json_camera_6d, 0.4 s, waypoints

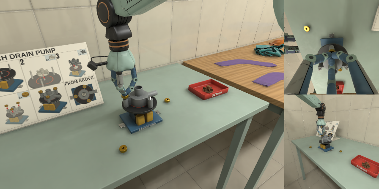R -61 -10 562, 5 86 51, 9 -51 86, 0, tips 0 -8 144, 6 4 145, -7 4 145. Camera 422, -5 -86 -51
{"arm": {"position": [-0.061, -0.010, 0.562], "rotation": [-0.995, -0.001, 0.104, 0.090, -0.509, 0.856], "gripper": 0.000, "thumb": [0.000, -0.008, 0.144], "index": [0.006, 0.004, 0.145], "middle": [-0.007, 0.004, 0.145]}}

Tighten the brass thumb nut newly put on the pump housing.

{"arm": {"position": [-0.062, -0.005, 0.566], "rotation": [-0.480, -0.422, 0.769, 0.875, -0.285, 0.390], "gripper": 0.004, "thumb": [0.000, -0.010, 0.145], "index": [0.008, 0.005, 0.146], "middle": [-0.008, 0.005, 0.146]}}
